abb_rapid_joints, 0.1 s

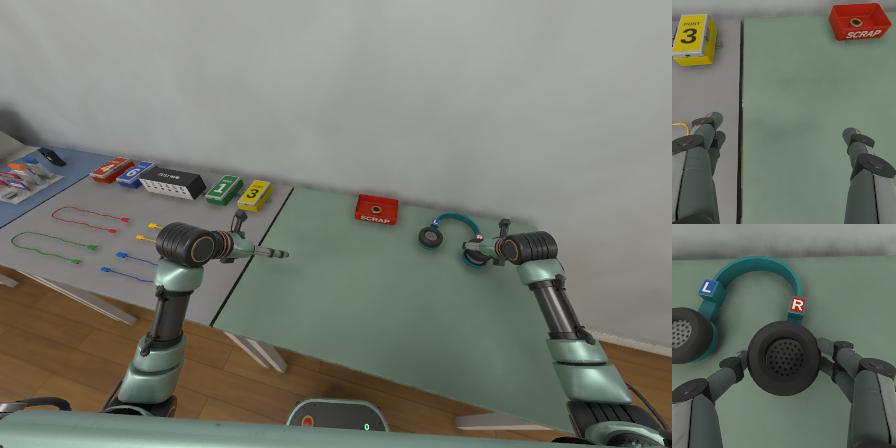R joints 8 35 101 23 -72 107, 581 -439 869, 57 -15 -80, -20 -98 4, 70, tips 0 -44 145, 12 42 147, -12 43 146. L joints 3 19 131 28 -93 87, 502 231 951, 58 -21 -78, -35 -94 0, 126, tips 0 75 145, 12 -74 147, -12 -74 147. Torso joints 701. Base. Camera 132 3 1461, 67 3 -74, 5 -100 0
T_ROB_R: MoveAbsJ [7.7,34.6,100.7,22.9,-72.2,107.3], vmax, fine, tool0;
T_ROB_R: g_MoveTo 69.9;
T_ROB_R: Set_thumb [0.0,-44.4,145.2];
T_ROB_R: Set_index [11.5,42.0,146.6];
T_ROB_R: Set_middle [-11.5,43.0,146.3];
T_ROB_L: MoveAbsJ [2.8,18.8,131.0,27.6,-92.8,86.8], vmax, fine, tool0;
T_ROB_L: g_MoveTo 126.1;
T_ROB_L: Set_thumb [0.0,74.9,145.3];
T_ROB_L: Set_index [11.5,-74.1,146.5];
T_ROB_L: Set_middle [-11.5,-74.1,146.5];
Set_torso [700.7];
Set_base [0.0,0.0,0.0];

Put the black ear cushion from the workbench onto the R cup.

T_ROB_R: MoveAbsJ [7.0,34.0,99.4,22.5,-70.3,106.9], vmax, fine, tool0;
T_ROB_R: g_MoveTo 54.9;
T_ROB_R: Set_thumb [0.0,-7.1,135.5];
T_ROB_R: Set_index [11.5,11.2,139.7];
T_ROB_R: Set_middle [-11.5,11.3,139.5];
T_ROB_L: Set_thumb [0.0,75.1,145.4];
